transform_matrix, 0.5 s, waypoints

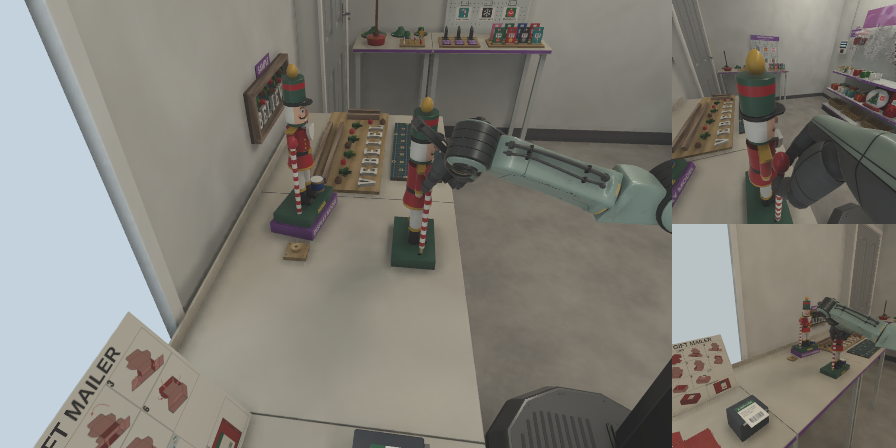R 551 -158 240, 44 -28 -85, -53 -85 0, 0, tips 20 42 148, 22 69 149, 8 54 76, -13 52 67. Base. Camera 574 656 739, 19 -77 -61, -98 -21 -3
matrix: 0.721 -0.532 0.444 0.551 -0.453 -0.847 -0.279 -0.158 0.525 0.000 -0.851 0.240; gripper: 0.000; thumb: 0.020 0.042 0.148; index: 0.022 0.069 0.149; middle: 0.008 0.054 0.076; ring: -0.013 0.052 0.067
base: 0.000 0.000 0.000

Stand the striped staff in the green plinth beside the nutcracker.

matrix: 0.722 -0.521 0.455 0.553 -0.441 -0.853 -0.277 -0.161 0.533 -0.001 -0.846 0.229; thumb: 0.021 0.051 0.145; index: 0.024 0.060 0.146; middle: 0.008 0.053 0.077
